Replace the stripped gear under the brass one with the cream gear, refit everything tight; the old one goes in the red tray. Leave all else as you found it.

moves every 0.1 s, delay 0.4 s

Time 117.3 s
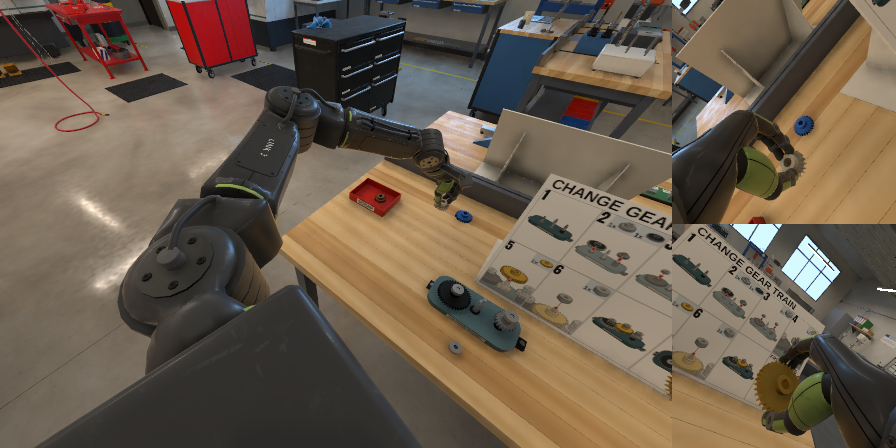C548 R629605261535587535562451561064t515507624i524586625m506585625r490543556l478542551e595601157 L577620378504600502412505453016t515470624i523438625m506438625r490457556l478458551e481551353 E552548

R501496491500503500500 L516496496501503499500 B496494517
R501498492500503500500 L513500496500503500500 B496494516
R501498492500503500500 L513500496500503500500 B496495515
R501498492500503500500 L513499495500503500500 B497495514
R500498493500503500500 L511499496500503500500 B497495513
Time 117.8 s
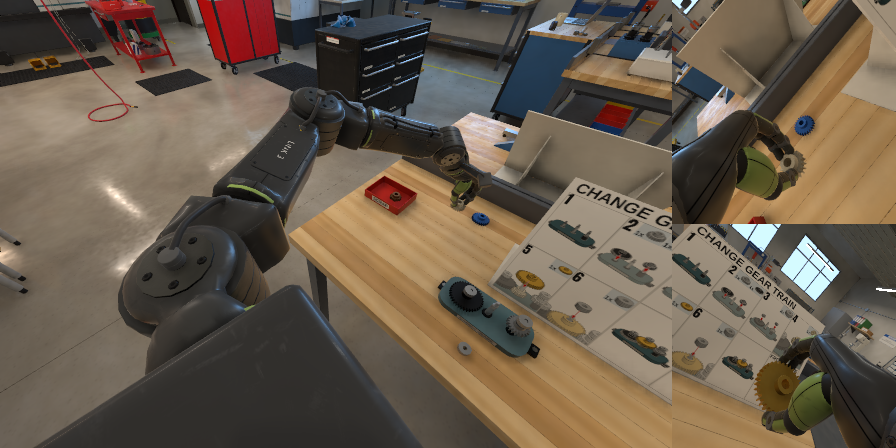C548 R631604256538587532567450556064t515507624i524586625m506585625r490543556l478542551e595599154 L588619376505600502409505458016t515470624i523438625m506438625r490457556l478458551e491551351 E552548

R500498494 L510499496 B498496512
R500498494500502500500 L510499496500502499500 B498496511
R500498495500502500500t502525497i498488499 L509498497500502499500 B498497510
R500499496500502500500 L506499498500502500500 B498497509
R499498496 L505498497 B498497508
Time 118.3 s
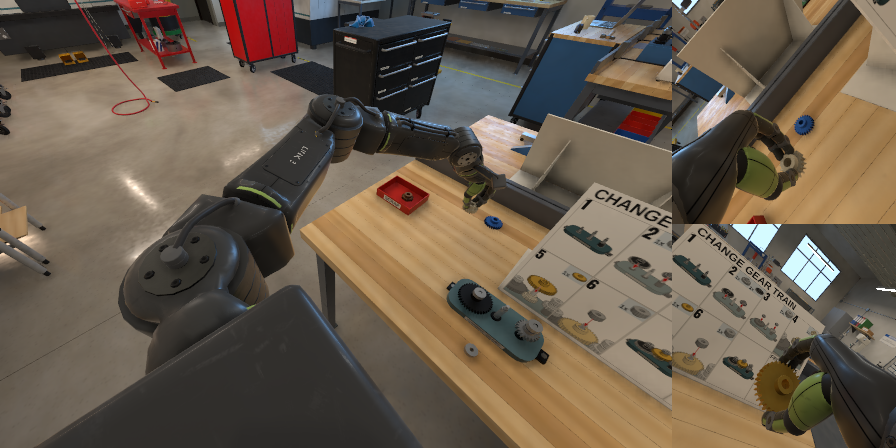C548 R632604252539587530570451552064t515507624i524586625m506585625r490543556l478542551e594598151 L596619375505600502407505464016t515470624i523438625m506438625r490457556l478458551e499553349 E552548

R499498497500501499500 L504499497500501500500 B498497507
R499498496500501499500 L504499498t500483495i499509498m500507498 B499498505
R499498497500501500500 L503499498 B499499504
L502499499500501500500
B500500502
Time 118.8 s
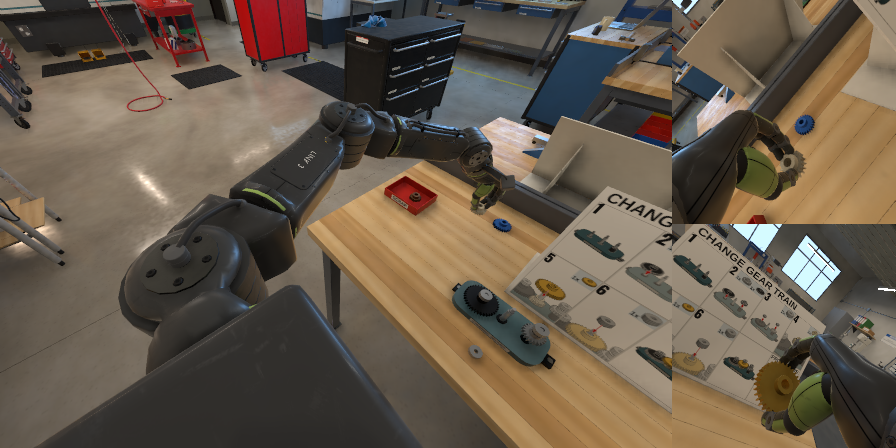C548 R632604250540587529571451550064t516506624i523585625m506585625r490543556l478542551e593598150 L601619373505600502406505467016t515470624i523438625m506438625r490457556l478458551e503554347 E552548

hold
hold
hold
E499500
Rt500526497i500488500 E486501
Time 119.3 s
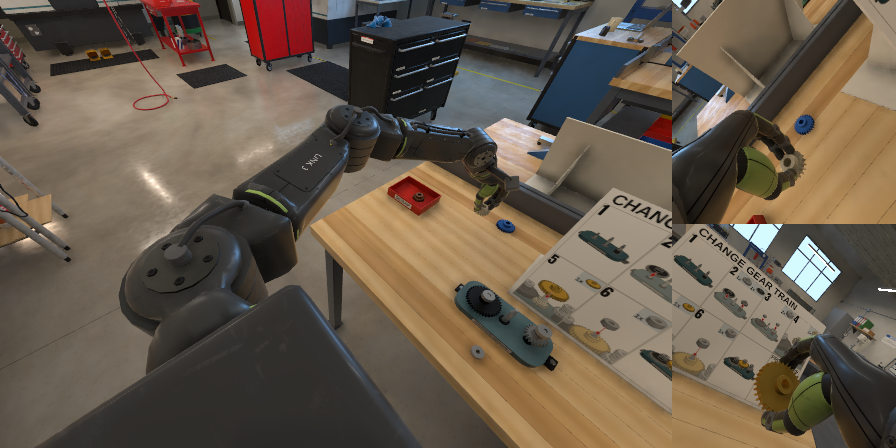C548 R633604249541587528572451549064t516506624i522585625m506585625r490543556l478542551e593598149 L603620373505600502405505468016t514469624i523439626m506437626r490457556l478458551e505555346 E552548

E460502
E426503
E395504
Lt503484495i499509497 E376505
E372505
E385505
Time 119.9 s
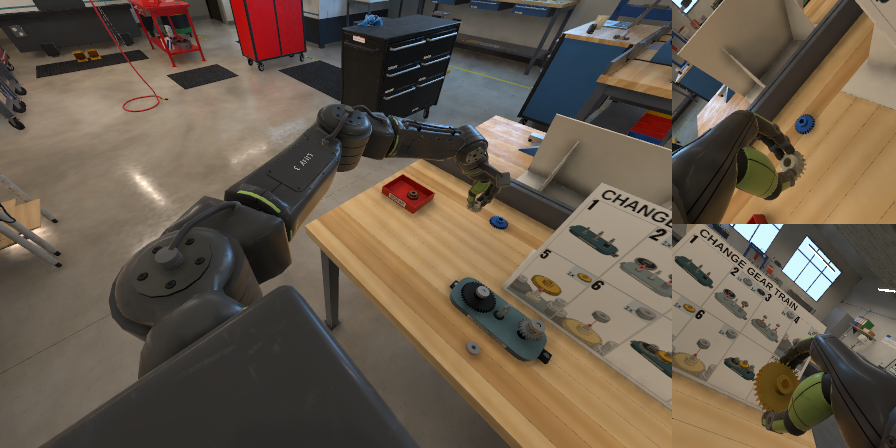C548 R631604256539587530569451553064t515506624i523586625m506585625r490543556l478542551e597597154 L595619378505600502407505463016t514469624i523439626m506437626r490457556l478458551e499555346 E549548

E413504
hold
hold
hold
hold
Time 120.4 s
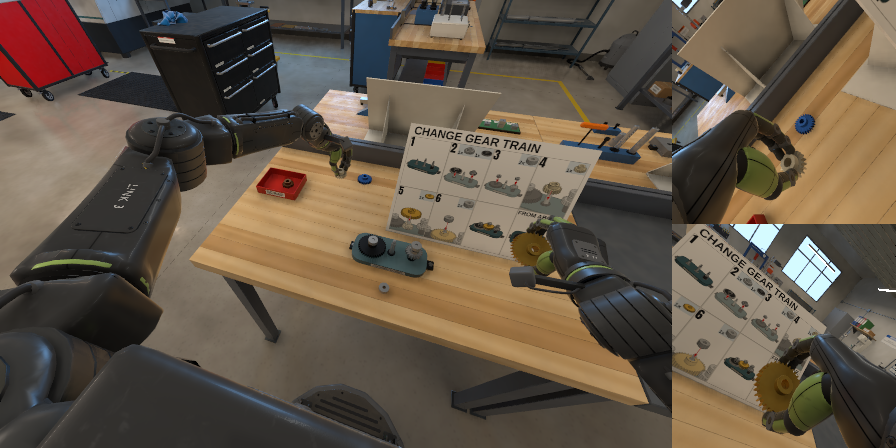C550 R593603325515587547526451583064t515506624i523586626m506585625r490543556l478542551e622597222 L493619404503600504445505417016t515470624i524439626m506438626r490457556l478458551e432555323 E514550

hold
hold
hold
L503498486
L507497472501499499500
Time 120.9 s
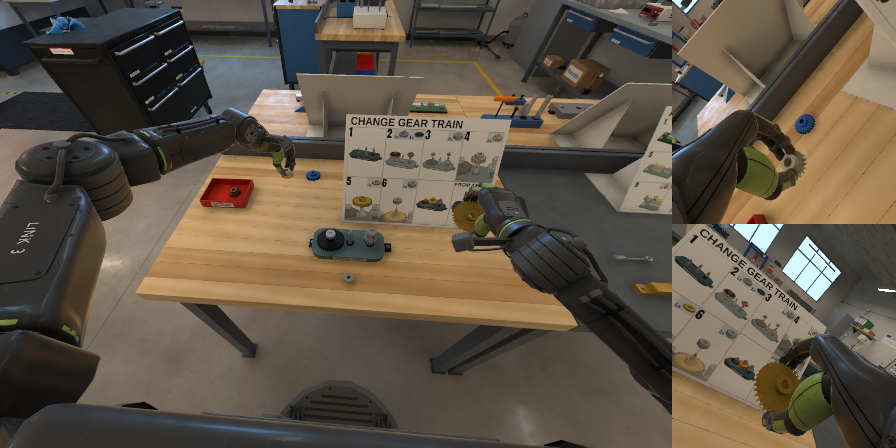C550 R575603339506587549512451586064t515506624i523586626m506585625r490543556l478542551e622597243 L462619400502600505460505408016t515470624i524439626m506438626r490457556l478458551e417554309 E504550

L510496460503499499500
L512496452503499499500
L514497448502499499500
L515497449502499499500
L518497450501499499500e487499491
L521498452500498499500e493499495
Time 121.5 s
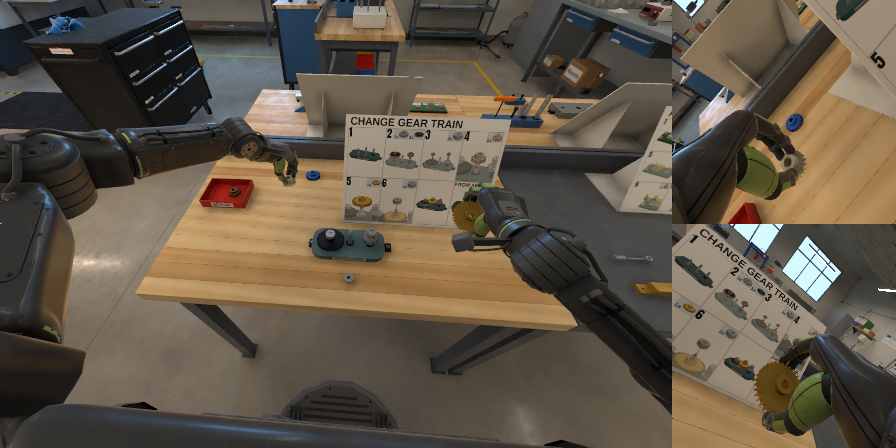C550 R575603339506587549511451586064t515506624i523586626m506585625r490543556l478542551e622597243 L465618390502600507461507408016t515470624i524439626m506438626r490457556l478458551e409550306 E504550

L528498457
L535500462498498500500
L542500471496497501500
L547501479495497502500e539500523
L550502485495497502500e548499524
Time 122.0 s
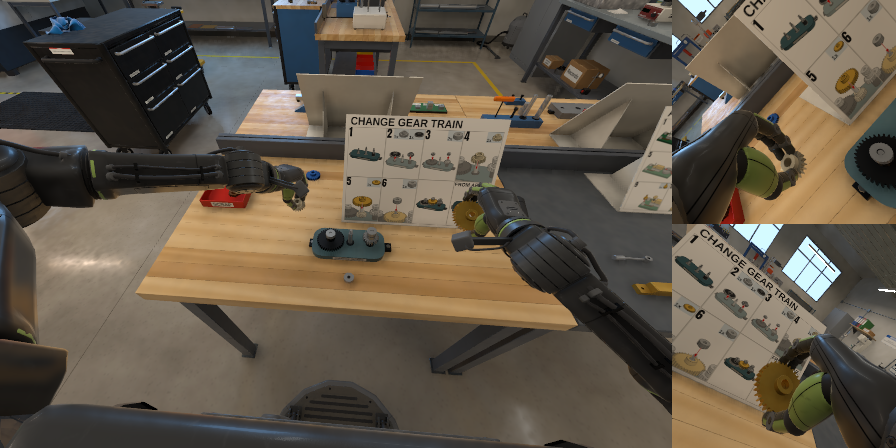C550 R575603340506587549511451586064t515506624i523586626m507585625r490543556l478542551e622597244 L476616362504599511464512407016t515470624i524439626m506438626r490457556l478458551e400548300 E504550

L548502489495497502500e548499520
L537504492495498501500
L524507494497499501500
L511503497
hold
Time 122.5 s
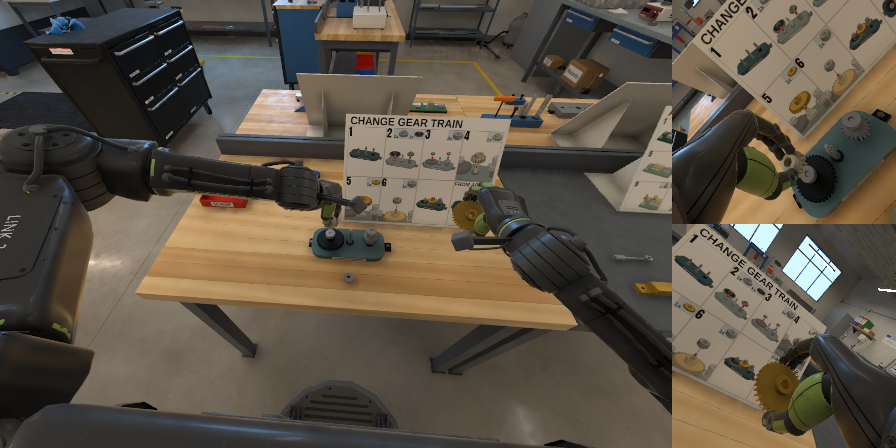C550 R575603340506587549512451586064t515506624i523586626m507585625r490543556l478542551e622597244 L500618350501600504469504405016t515470624i524439626m506438626r490457556l478458551e416550309 E504550

hold
hold
Rt502526497
hold
L498500499
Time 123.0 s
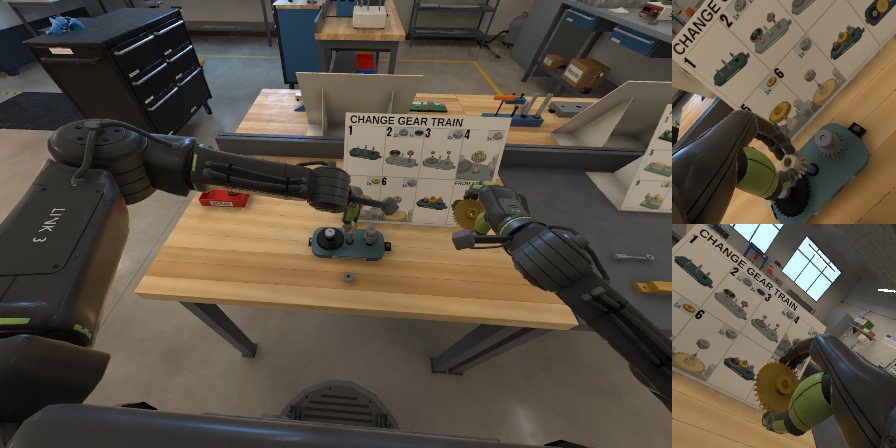C550 R574602340506587549511451586064t515506624i523586626m507585625r490543556l478542551e622596244 L509619348500600500470500405016t515470624i524439626m506438626r490457556l478458551e428550313 E504550

L497500499
hold
hold
hold
L499499499500499500500t503483495m500508496
L500500499501497500500
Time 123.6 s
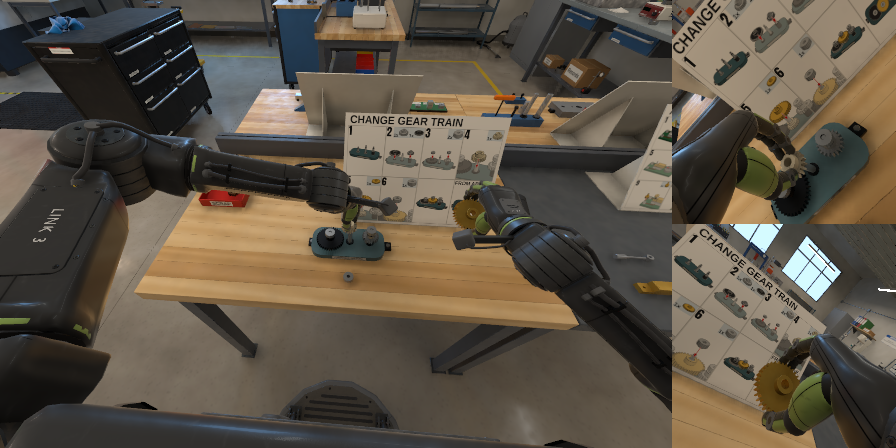C550 R575602340506587549512451586064t515506624i523586626m507585625r490543556l478542551e622596244 L509619348500600500470500405016t515470624i524439626m506438626r490457556l478458551e427550313 E504550

L502500499503495500500
L503500498504495500500
L502501498503495500500
L500503498502497500500
L499504499
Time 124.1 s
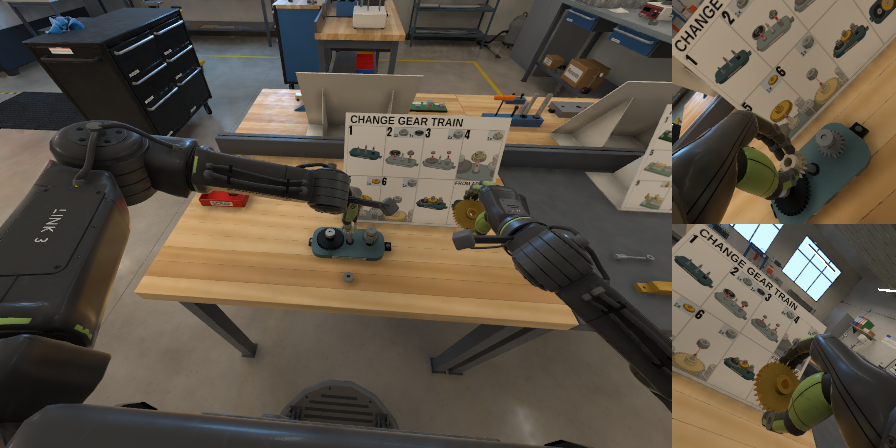C550 R575602340506587549512451586064t515506624i523586626m507585625r490543556l478542551e622596244 L509619348500600501472501404016t516470624i524439626m506438625r490457556l478458551e428550313 E504550

L499504499
L499504499
L499504499
L499504499
L499504499
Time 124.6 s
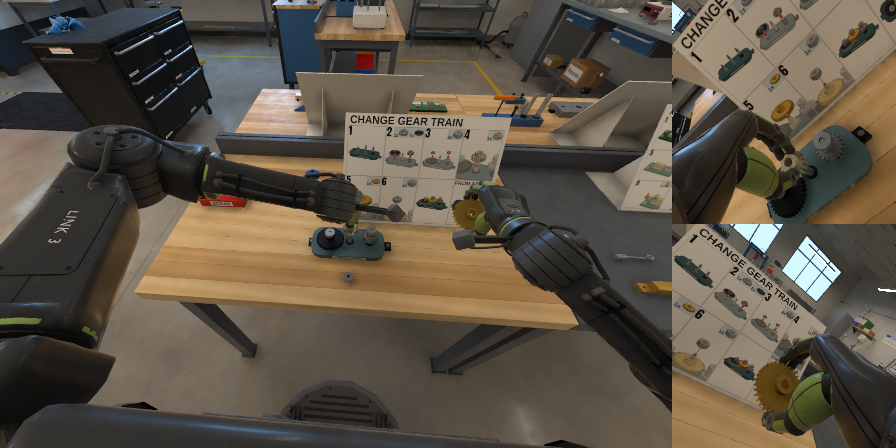C550 R574602340506587549512451586064t515506624i523586626m507585625r490543556l478542551e622596244 L510621348499600505478505403016t516470624i524439626m507439625r490457556l478458551e431552314 E504550

L499504499
L499504499t500483495m500506498
L499504499
L499503499
L499504499
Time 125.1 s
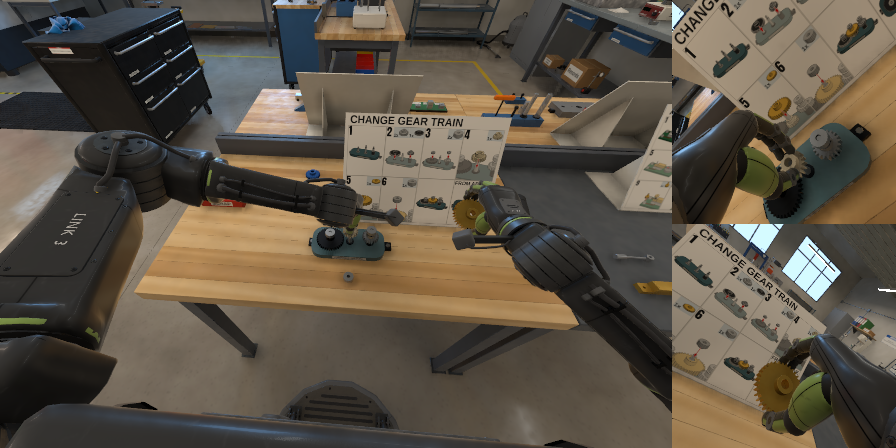C550 R574602340506587549512451586064t515506624i523586626m507585625r490543556l478542551e622596244 L510624348499600505478505403016t516470624i524439626m507439625r490457556l478458551e431554314 E504550

L498504499
L498504499
L499504499
L499504499
L499504499
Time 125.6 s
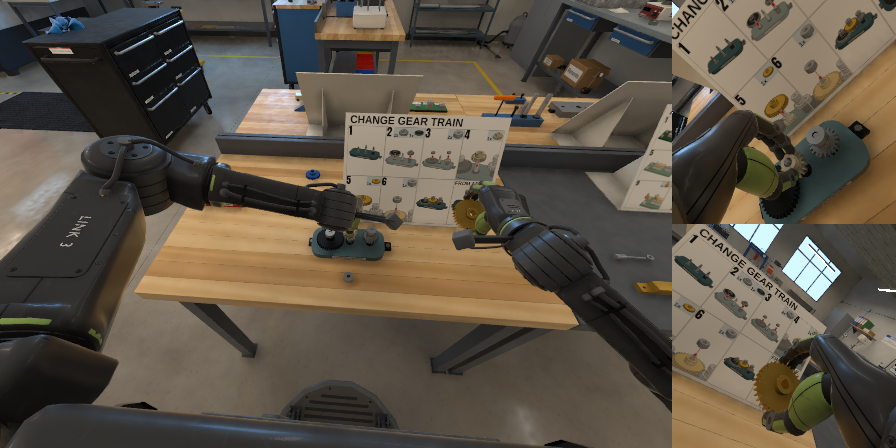C550 R575602340506587549512451586064t515506624i523586626m507585625r490543556l478542551e622596244 L510627348499600505478505403016t515470624i524439626m507438625r490457556l478458551e431556314 E504550

L499504499e504499501
Re500500501 L499504499e503499501
L499503499e502503500
L499503499
L499505499
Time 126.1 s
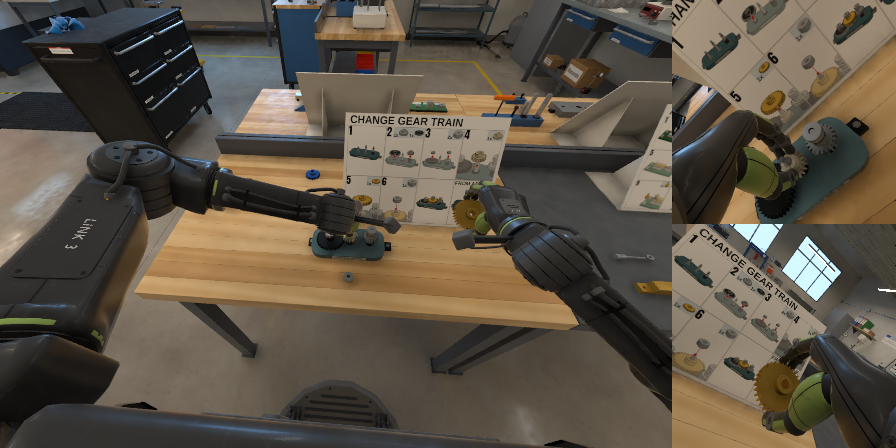C550 R575602340506587549512451586064t515506624i523586626m507585625r490543556l478542551e622596244 L510629348500600505478505403016t515470624i524439626m507438625r490457556l478458551e431557314 E504550

L499504499
L499504499
L499504499
L499504499t502483495m499508497
hold
